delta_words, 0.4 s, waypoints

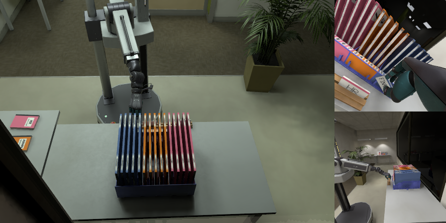R -130 1234 1014, -1 97 -26, 2 -26 -97, 17, tips 15 31 122, 24 63 123, 6 64 123, -9 31 78, -18 32 70. Base. Camera 1359, 2 76 65, 100 -3 0

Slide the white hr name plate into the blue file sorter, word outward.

R right 66 down 7 away 30 tipaway 10 ccw 3 tipright 1 open 1t500500500i500500500r500500499l500500500 B500500500
